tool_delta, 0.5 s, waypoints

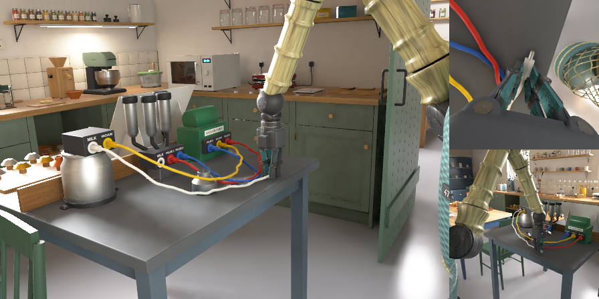R 136 412 1282, 0 100 0, 73 0 -69, 14. Camera 433, -1 25 97, 100 4 0

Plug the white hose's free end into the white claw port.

R479484465500500500486
